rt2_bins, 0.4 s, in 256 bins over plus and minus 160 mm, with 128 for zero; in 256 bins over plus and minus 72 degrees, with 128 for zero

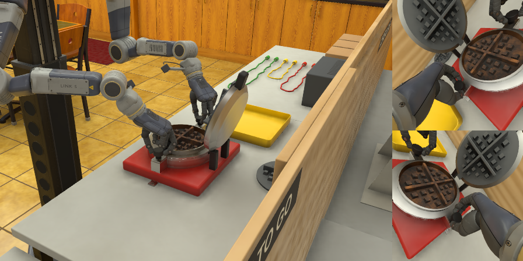R 494 -129 901, -1 0 -100, 86 51 -1, 23, tips 16 27 124, 24 63 125, 6 67 125, -10 41 58, -21 40 52. L 495 126 901, -1 0 -100, -92 40 1, 23, tips 14 -29 123, 23 -68 125, 5 -67 125, -10 -40 58, -21 -40 53. Base. Camera 1046 -930 1484, -42 78 -47, 87 48 3

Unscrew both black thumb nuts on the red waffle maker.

0 129 126 128 128 128 192 236 128 128 129 128 128 128 128 130 129 128 130 126 128 129 127 128 128 128 128 128 192 234 128 131 129 129 127 129 128 126 129 129 128 127 128 128 127 128 128 128
